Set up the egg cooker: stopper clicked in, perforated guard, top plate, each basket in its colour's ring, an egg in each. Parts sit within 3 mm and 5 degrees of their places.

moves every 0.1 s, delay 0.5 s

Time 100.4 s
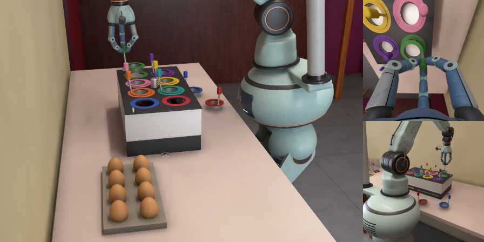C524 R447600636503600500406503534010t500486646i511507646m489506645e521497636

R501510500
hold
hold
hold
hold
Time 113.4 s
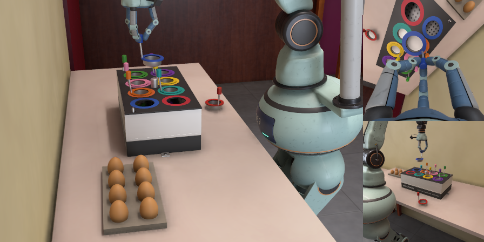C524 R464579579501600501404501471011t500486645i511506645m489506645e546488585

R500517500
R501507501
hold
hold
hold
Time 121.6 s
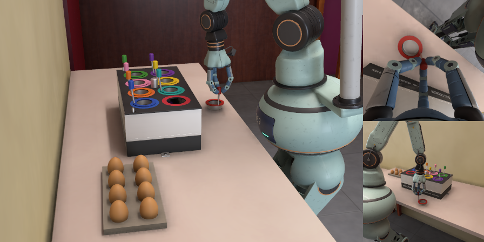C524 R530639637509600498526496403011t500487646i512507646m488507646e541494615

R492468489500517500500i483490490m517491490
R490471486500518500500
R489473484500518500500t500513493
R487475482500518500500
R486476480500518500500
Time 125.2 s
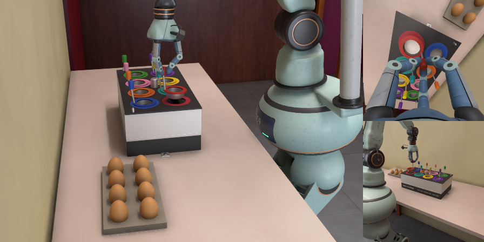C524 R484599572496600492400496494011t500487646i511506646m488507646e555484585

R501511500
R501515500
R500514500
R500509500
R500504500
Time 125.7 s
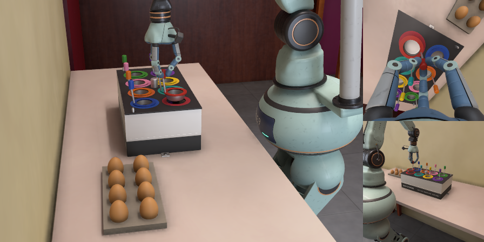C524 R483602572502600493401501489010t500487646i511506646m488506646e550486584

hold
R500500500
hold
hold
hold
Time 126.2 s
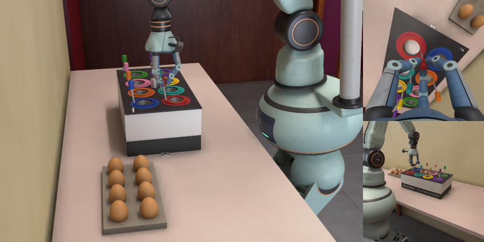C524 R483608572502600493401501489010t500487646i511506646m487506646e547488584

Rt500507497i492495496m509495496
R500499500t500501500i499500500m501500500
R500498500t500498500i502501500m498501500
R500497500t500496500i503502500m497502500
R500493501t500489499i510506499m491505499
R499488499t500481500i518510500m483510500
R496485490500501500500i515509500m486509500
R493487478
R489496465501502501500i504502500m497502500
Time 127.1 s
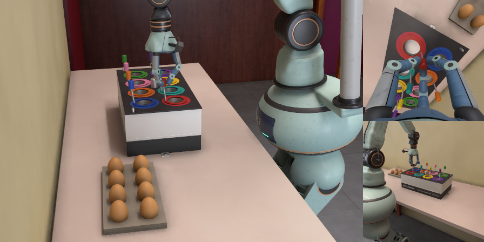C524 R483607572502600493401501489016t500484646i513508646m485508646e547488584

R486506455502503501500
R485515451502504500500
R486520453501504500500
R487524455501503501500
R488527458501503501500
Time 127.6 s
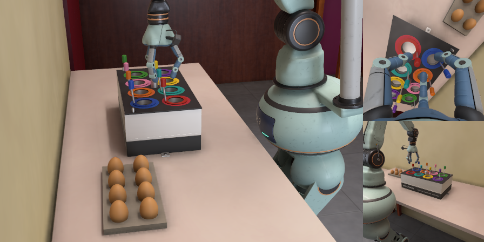C524 R480602563501600494400501491053t500465646i530517646m470517646e548488582

R489532461501504501500
R490537464501504501500
R492542471501503501500
R495542479501502501500
R497534488500502501500
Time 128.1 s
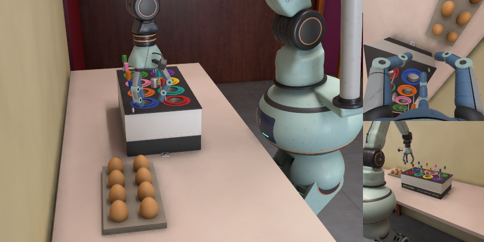C524 R473613538501600498400501498053t500465646i530517646m470517646e534497569

R499523495
R500511500
hold
hold
R500500500
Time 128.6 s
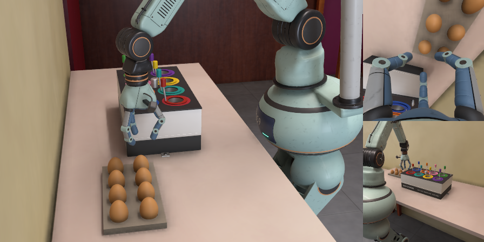C524 R469634524500600500400500503053t500465646i530517646m470517646e522511557

hold
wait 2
R500510500
R500520499
R499525499
R500525500
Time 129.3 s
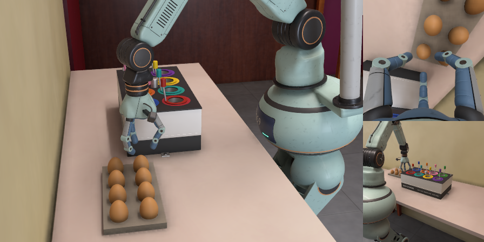C524 R468636524500600500400500504053t500465646i530517646m470517646e521513556

R500520500
R500513500
R500507500
hold
hold
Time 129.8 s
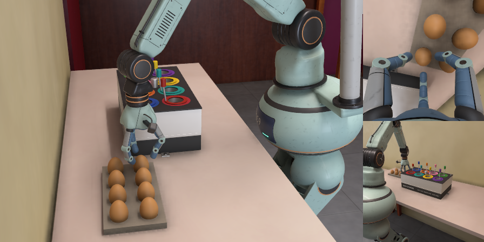C524 R468647523500600500400500504053t500465646i530517646m470517646e517519554

Rt500504501i496498501m504498501
hold
Rt500504500i496498500m504498500
Rt500506500i495497500m505497500
Ri495497500m505497500
Rt500505500i495497500m505497500
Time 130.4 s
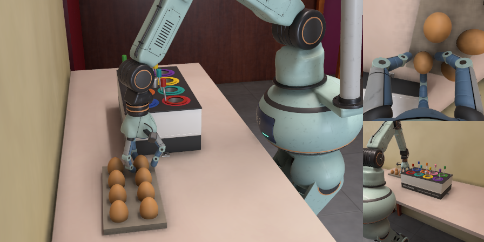C524 R468650523500600500400500504052t500466646i530517646m470517646e516521553

Rt500501499i498499499m502499499
Rt500505498i494497497m506497497
Rt500508497i491495496m509495496
hold
R500499500
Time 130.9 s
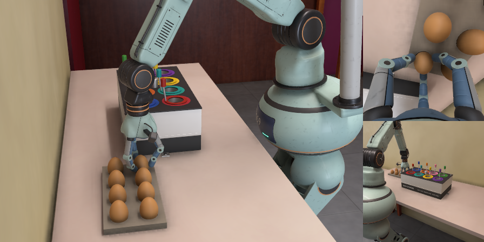C524 R468650523500600500400500504039t500473647i524514647m476514647e516521553

R500493500
R500484500
R500470502500499500500
R500457504500497500500
R499450510500494499500
R498449516500492499500
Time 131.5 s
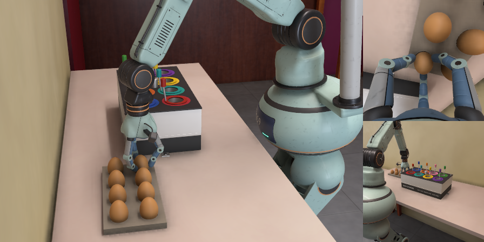C524 R468650523500600500400500504038t500473646i523514646m477513646e517520553

R497451522500492500500
R497452528501492500500
R497456533501491499500
R496460537500491499500
R495463541500491500500
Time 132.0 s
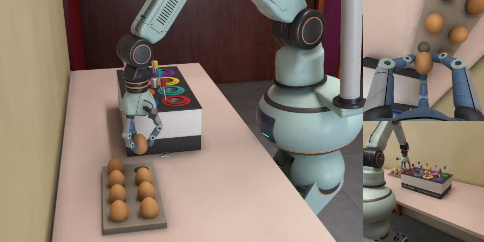C524 R468629526500600499400500497038t500473646i523514646m477513646e525507560

R495466543501491500500
R495469546501491499500
R494472547501492499500
R494475548501492500500
R494478550500491500500
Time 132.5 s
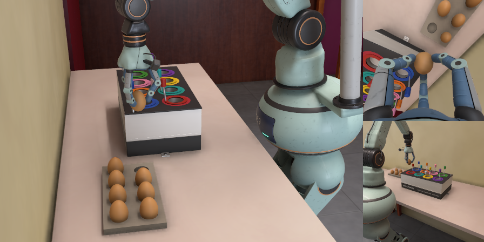C524 R467605544500600499402500480038t500473646i523514646m477513646e536495573

R495482551500491500500
R494485552501492500500
R494489554501491500500
R494493554501491500500
R494500554501492500500
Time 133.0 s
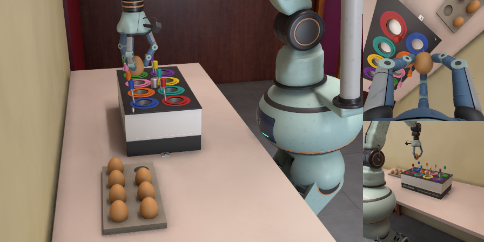C524 R464589570500600499407500464038t500473646i523514646m477513646e543490583

R495508552501492499500
R496521544501492499500
R496534532500494500500
R499545515500496501500
R501548502
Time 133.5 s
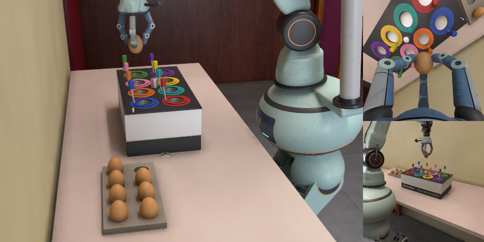C524 R461583599499600499414499449038t500473646i523514646m477513646e542490591

R501539496501500500500
R500525496
R501513498
hold
hold
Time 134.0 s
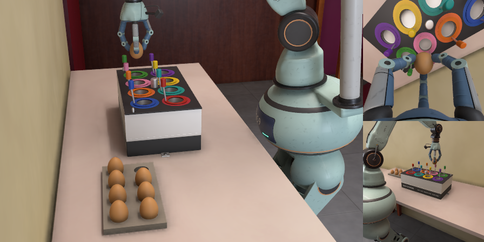C524 R460599617500600499420499440038t500473646i523514646m477513646e533496598

hold
hold
hold
R500500500
hold
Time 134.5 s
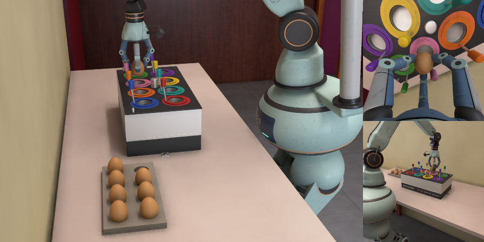C524 R460609615500600500420500440038t500473646i523514646m477513646e530498598

hold
R499505500
R499510500
R499514499
R500516499i492494497m508494497
R500515499
R500512498
R500509498
R501507499
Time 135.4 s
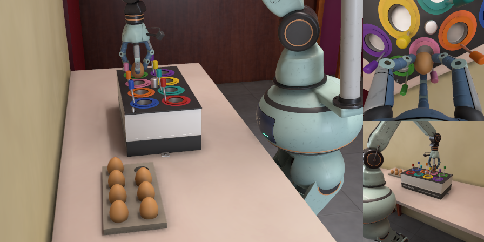C524 R460612615500600500420500440038t500473646i523514646m477513646e528499598

hold
hold
hold
hold
hold
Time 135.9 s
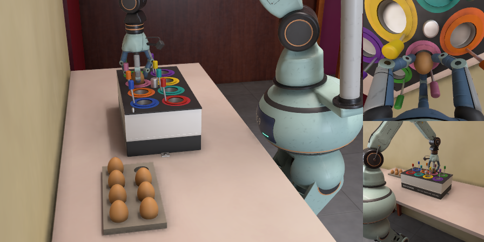C524 R460619615500600500420500440038t500473647i524513646m477513646e525502598

Rt500504499i496497499m504497499
R500499500t500499500i499500500m501500500
Rt500498500i502501500m498501500
R499498500t500496500i504502500m496502500
R499493501t500493500i506504500m494504500
R500485502
R500472503i503502500
R499460503t500499500
R499453500
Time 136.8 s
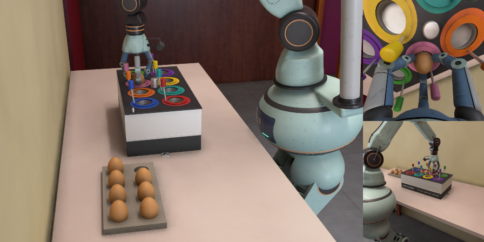C524 R460619615500600500420500440041t500471647i525514647m475514647e525502598

R501452494
R503462477500501500500
R505475461
R506486452500501500500
R506496449500501500500
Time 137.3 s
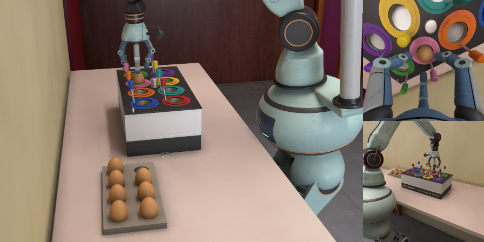C524 R459605616500600500420500440054t500465647i530517647m470517647e533496597

R506502448
R507506448499501499500
R507509448499502500500
R506511449
R507512450500501500500
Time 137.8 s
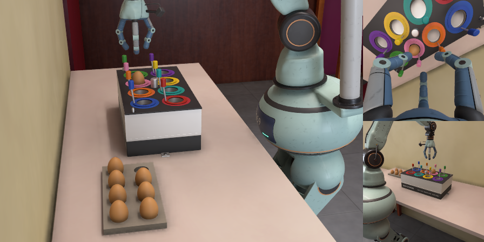C524 R462589598499600500419500441054t500465647i530517647m470518647e541490589

R507514449
R507515450499501500500
R506515450
R506516450499501500500
R507517449499501500500
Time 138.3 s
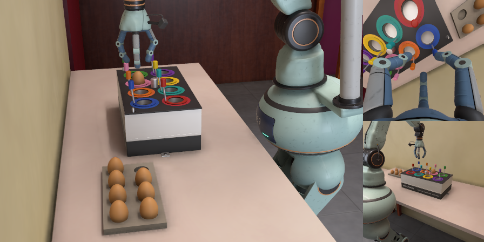C524 R465594569500600500418500443054t500465647i530517647m470518647e541491581

R507518451499501500500
R506519451499501500500
R506519451499501500500
R507520451500502500500
R507521451
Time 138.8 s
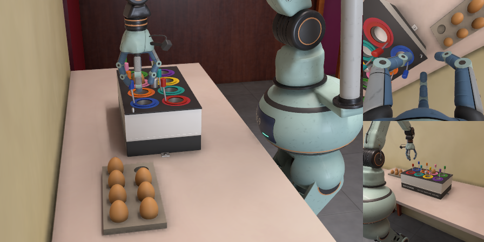C524 R469602541500600501416500445054t500465647i530517647m470518647e536496570

R506521452499501500500
R506522452
R506522453499501501500
R506523454
R507524454499501500500
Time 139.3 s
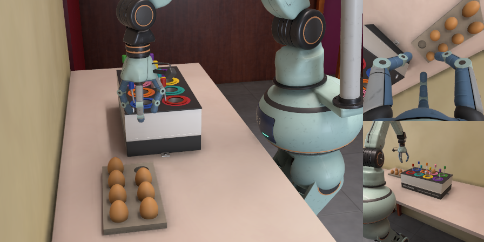C524 R472613514500600501415501447054t500465647i530517647m470518647e531505555

R506526455499501500500
R505526459
R504522471
R502516484499501500500
R501509493
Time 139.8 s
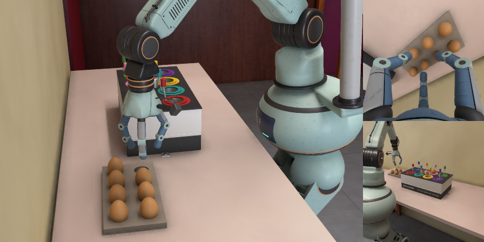C524 R475625488500600501414500449054t500465647i530517647m470518647e527519539

hold
hold
hold
hold
hold
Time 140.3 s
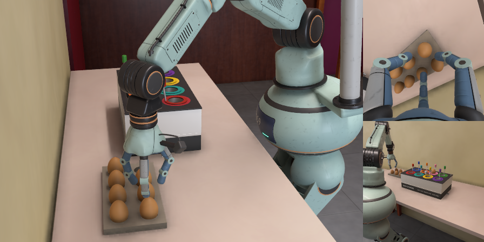C524 R477636472500600500413500450054t500465647i530517647m470518647e526532530

hold
R501510500
R501520500
R501525500
R501526500
R500520500
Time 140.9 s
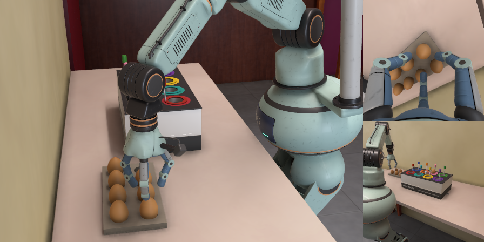C524 R477636472500600500413500450054t500465647i530517647m470518647e526531530

R500514500
R500507500
hold
hold
hold
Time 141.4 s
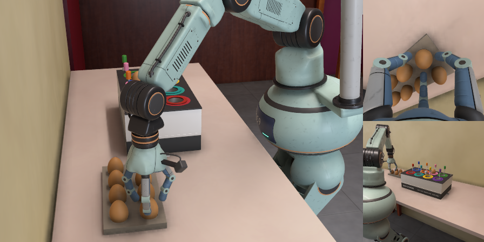C524 R478648472500600500413500450054t500465647i530517647m470518647e524538527

hold
hold
hold
R500500499
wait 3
Rt500506500i495497500m505497500
hold
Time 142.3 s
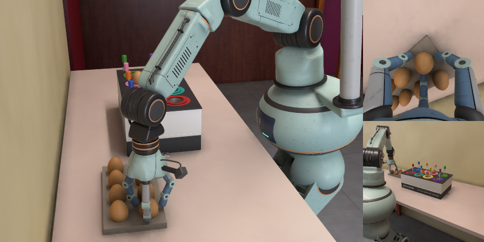C524 R478650471500600500413500450054t500465647i530517647m470518647e524539527

Rt500506500i495497500m505497500
Rt500506500i495497500m505497500
Rt500506500i495497500m505497500
Rt500501500i499500500m505497500
Rt500503498i495497498m505497498
R500500500t500507497i491495496m509495496
R500496500m507496496
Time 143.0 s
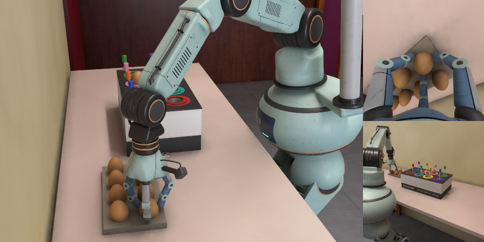C524 R478650471500600500413500450042t500471647i525515647m475515647e524539527

R500490500t500505498i493496497m506497497
R500479502
R499466506
R498459514m506496498
R497458524501499500500t500506498i493495497m507496497
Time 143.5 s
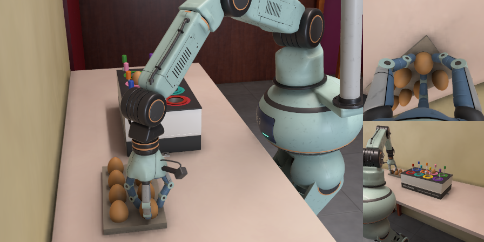C524 R478650471500600500413500450038t500473647i524514647m477513647e524539527

R495460533t500507498i492495497m508495497
R494464539500499500500m509495497
R494469542i491495497
R493471544500499500500
R493473546501498500500
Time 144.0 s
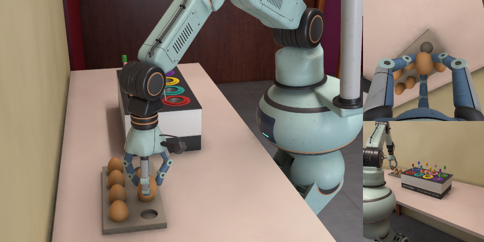C524 R477632477500600500414500450038t500473646i524514646m477513646e527525534

R493476547
R493477548501499499500
R493479548
R493480549501499500500
R493481549501498500500
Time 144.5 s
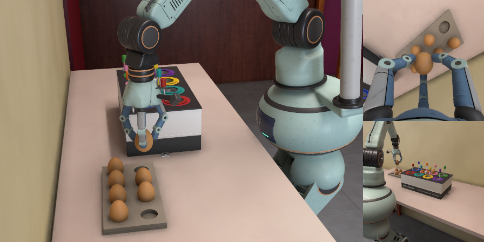C524 R474615501499600499415499448038t500473647i524514647m477513647e531508550

R493481549
R493483549
R493485549500499499500
R492485550
R492486551501499500500
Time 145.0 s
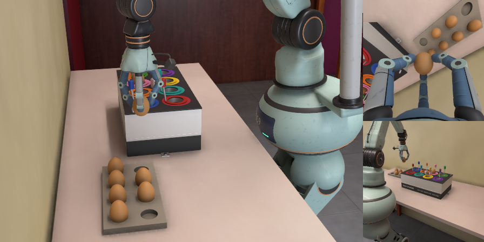C524 R470603528500600500416499445038t500473647i524514647m477513647e536497566

R493486551
R493487550501499500500
R492488552501498500500
R492490552
R492490551500499500500
